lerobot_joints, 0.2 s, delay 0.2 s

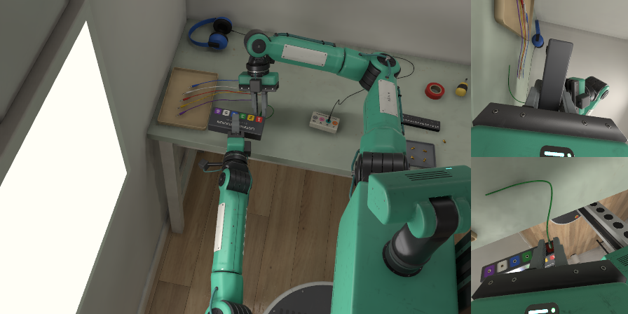R joints -15 80 24 102 116 -106 111, 397 -512 124, -20 51 -84, -97 2 25, 15. L joints 52 -18 -78 73 -157 10 -65, 464 -465 117, 18 -98 0, 1 0 100, 30. Torso joints 540. Camera 346 428 1314, 7 -54 -84, -98 -19 4
{"right_j1.pos": -14.6, "right_j2.pos": 79.8, "right_j3.pos": 23.8, "right_j4.pos": 102.1, "right_j5.pos": 115.6, "right_j6.pos": -106.2, "right_j7.pos": 111.4, "right_grip.pos": 14, "left_j1.pos": 52.0, "left_j2.pos": -18.3, "left_j3.pos": -78.2, "left_j4.pos": 72.8, "left_j5.pos": -157.1, "left_j6.pos": 10.1, "left_j7.pos": -65.1, "left_grip.pos": 28, "t1.pos": 540.1}

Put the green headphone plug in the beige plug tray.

{"right_j1.pos": -14.6, "right_j2.pos": 79.6, "right_j3.pos": 23.9, "right_j4.pos": 102.1, "right_j5.pos": 115.6, "right_j6.pos": -106.3, "right_j7.pos": 111.4, "right_grip.pos": 0, "left_j1.pos": 52.0, "left_j2.pos": -18.3, "left_j3.pos": -78.2, "left_j4.pos": 72.9, "left_j5.pos": -157.2, "left_j6.pos": 10.1, "left_j7.pos": -65.1, "left_grip.pos": 0, "t1.pos": 540.1}
